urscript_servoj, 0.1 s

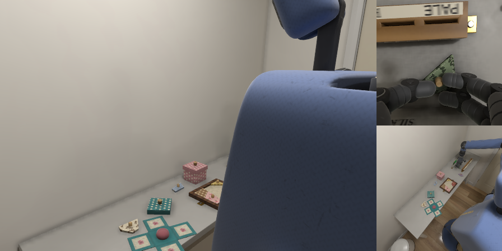R joints 111 60 -127 96 -71 8 26, 741 -546 14, 0 0 -100, -14 99 0, 6, tips 0 -17 159, 15 14 160, -15 10 160. Torso joints 618. Base. Camera -231 486 578, 82 -52 -24, -53 -84 2
servoj([1.9339, 1.0461, -2.2119, 1.6728, -1.2335, 0.1380, 0.4528])
rq_move(245)
set_thumb([0.000, -0.017, 0.159])
set_index([0.015, 0.014, 0.160])
set_middle([-0.015, 0.010, 0.160])
set_torso([0.618])
set_base([0.000, 0.000, 0.0000])

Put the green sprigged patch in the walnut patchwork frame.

rq_move(248)
set_thumb([0.000, -0.015, 0.158])
set_index([0.015, 0.011, 0.159])
set_middle([-0.015, 0.011, 0.160])
set_base([0.000, 0.000, 0.0002])
